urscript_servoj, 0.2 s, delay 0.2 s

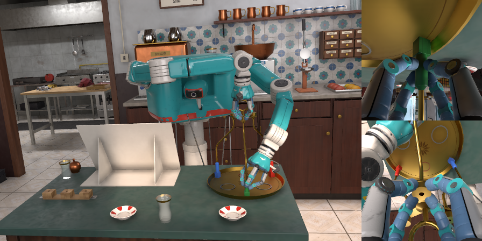R joints 94 21 -71 72 -79 92 63, 457 15 295, -11 7 -99, -99 -13 10, 17, tips 0 -16 121, 15 0 122, 0 15 122, -15 0 122. L joints 71 18 -89 51 -57 40 72, 534 -23 53, 2 -61 -79, 68 59 -44, 11, tips 0 13 123, 15 0 123, 0 -12 124, -12 0 122. Torso joints 486. Base. Camera 1558 -651 575, -91 34 -22, 36 93 -7
servoj([1.6405, 0.3659, -1.2354, 1.2602, -1.3820, 1.6002, 1.1006]) # right
rq_move(221) # right
set_thumb([0.000, -0.016, 0.121]) # right
set_index([0.015, 0.000, 0.122]) # right
set_middle([0.000, 0.015, 0.122]) # right
set_ring([-0.015, 0.000, 0.122]) # right
servoj([1.2378, 0.3082, -1.5619, 0.8893, -0.9944, 0.6973, 1.2558]) # left
rq_move(232) # left
set_thumb([0.000, 0.013, 0.123]) # left
set_index([0.015, 0.000, 0.123]) # left
set_middle([0.000, -0.012, 0.124]) # left
set_ring([-0.012, 0.000, 0.122]) # left
set_torso([0.486])
set_base([0.000, 0.000, 0.0000])

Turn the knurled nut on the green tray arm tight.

servoj([1.6455, 0.3626, -1.2395, 1.2479, -1.3746, 1.6033, 1.1690]) # right
rq_move(252) # right
set_thumb([0.000, 0.008, 0.106]) # right
set_index([-0.018, 0.002, 0.096]) # right
set_middle([0.000, -0.020, 0.093]) # right
set_ring([0.019, 0.002, 0.095]) # right
servoj([1.2230, 0.3036, -1.5555, 0.8788, -0.9934, 0.6909, 1.2361]) # left
rq_move(255) # left
set_thumb([0.003, -0.007, 0.112]) # left
set_index([-0.018, -0.003, 0.100]) # left
set_middle([0.008, 0.024, 0.094]) # left
set_ring([0.016, -0.002, 0.099]) # left
